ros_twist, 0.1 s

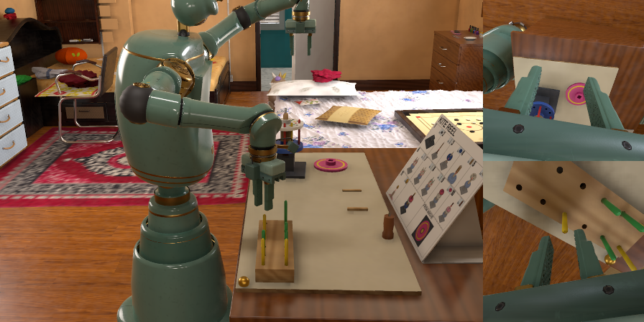R 341 -525 148, 0 0 -100, 70 -71 0, 27. L 462 344 375, 1 0 -100, 99 -11 1, 52. Base. Camera 382 -1775 730, -7 93 -35, 100 6 -3

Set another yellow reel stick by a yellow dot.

right_twist: {linear: {x: -0.005, y: -0.008, z: -0.010}, angular: {x: 0.00, y: 0.00, z: 0.00}}
right_gripper: {position: 0.027}
left_twist: {linear: {x: 0.000, y: 0.000, z: 0.000}, angular: {x: 0.00, y: 0.00, z: 0.00}}
left_gripper: {position: 0.052}
cmd_vel: {linear: {x: 0.000, y: 0.000}, angular: {z: 0.00}}
